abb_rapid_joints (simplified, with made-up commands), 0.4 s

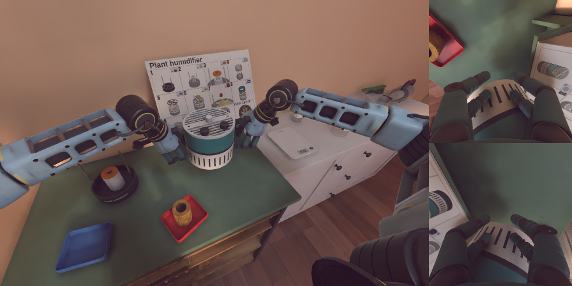R joints 98 76 -96 109 -84 63 35, 518 -290 1023, 36 30 -88, -93 11 -34, 32, tips 19 -24 131, 19 24 131, -19 24 131, -19 -25 132. L joints 92 13 -89 81 -95 65 58, 547 -88 1023, 27 -38 -89, 93 -14 34, 32, tips 18 24 131, 19 -24 131, -19 -25 132, -19 25 132. Torso joints 712. Base. Head -23 42. Camera 132 -35 1419, 68 -29 -67, -39 -92 0
T_ROB_R: MoveAbsJ [98.4,75.9,-95.9,108.6,-83.6,63.5,34.9], v10, fine, tool0;
T_ROB_R: g_MoveTo 32.0;
T_ROB_R: Set_thumb [18.6,-24.1,131.1];
T_ROB_R: Set_index [18.6,24.1,131.0];
T_ROB_R: Set_middle [-18.6,24.4,131.3];
T_ROB_R: Set_ring [-18.6,-25.2,131.8];
T_ROB_L: MoveAbsJ [92.1,12.6,-89.2,80.5,-95.4,64.6,57.5], v10, fine, tool0;
T_ROB_L: g_MoveTo 32.3;
T_ROB_L: Set_thumb [18.4,24.5,131.3];
T_ROB_L: Set_index [18.6,-24.1,131.1];
T_ROB_L: Set_middle [-18.6,-25.0,131.7];
T_ROB_L: Set_ring [-18.6,24.7,131.7];
Set_torso [712.0];
Set_base [0.0,0.0,0.0];
Set_head [-23.2,41.8];

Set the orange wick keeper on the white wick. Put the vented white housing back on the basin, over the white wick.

T_ROB_R: MoveAbsJ [101.4,74.7,-92.4,107.9,-80.8,68.5,36.5], v150, fine, tool0;
T_ROB_R: Set_index [18.6,24.2,131.0];
T_ROB_R: Set_middle [-18.6,24.3,131.4];
T_ROB_R: Set_ring [-18.6,-23.2,130.9];
T_ROB_L: MoveAbsJ [95.3,11.4,-86.1,79.2,-92.4,67.7,57.9], v150, fine, tool0;
T_ROB_L: g_MoveTo 32.6;
T_ROB_L: Set_thumb [18.4,24.6,131.3];
T_ROB_L: Set_index [18.6,-24.9,131.4];
T_ROB_L: Set_middle [-18.6,-21.1,130.9];
T_ROB_L: Set_ring [-18.6,24.6,131.4];
